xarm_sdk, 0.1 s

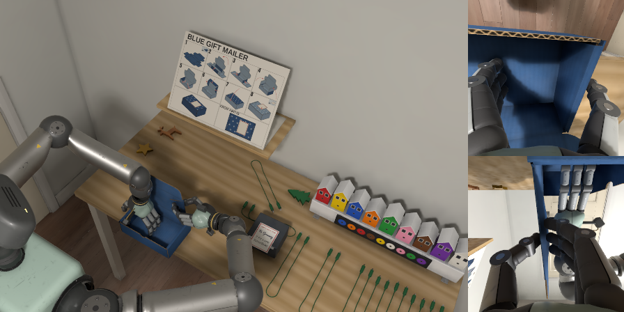R 571 -82 930, 0 97 -24, -100 -1 -7, 3, tips 0 -14 143, 23 6 146, 0 7 145, -23 10 144. L 509 66 812, 0 18 -98, -2 98 18, 121, tips 0 70 145, 23 -69 147, 0 -68 147, -23 -69 147. Base. Camera -123 -682 2243, 57 32 -75, 52 -85 3
right.set_servo_cartesian([570.8, -82.2, 929.6, -163.9, 75.3, -73.6])
right.set_gripper_position(21)
right.move_thumb(0.0, -13.7, 142.6)
right.move_index(23.0, 5.5, 145.7)
right.move_middle(0.0, 7.2, 144.6)
right.move_ring(-23.0, 10.4, 144.1)
left.set_servo_cartesian([509.0, 65.6, 811.8, 169.5, 0.0, -178.9])
left.set_gripper_position(815)
left.move_thumb(0.0, 70.1, 145.1)
left.move_index(23.0, -68.7, 146.7)
left.move_middle(0.0, -68.4, 146.6)
left.move_ring(-23.0, -69.2, 146.6)
base.move(0.0, 0.0, 0.0)

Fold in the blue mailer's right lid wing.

right.set_servo_cartesian([567.9, -86.9, 928.7, -163.5, 75.3, -73.2])
right.set_gripper_position(31)
right.move_thumb(0.0, -14.6, 142.5)
right.move_index(23.0, 6.5, 145.7)
right.move_middle(0.0, 8.2, 144.6)
right.move_ring(-23.0, 13.0, 145.2)
left.set_servo_cartesian([507.1, 67.7, 798.2, 165.8, -0.1, -178.6])
left.set_gripper_position(820)
left.move_index(23.0, -72.8, 145.7)
left.move_middle(0.0, -69.3, 146.5)
left.move_ring(-23.0, -68.8, 146.8)
base.move(0.0, -0.1, 0.0)
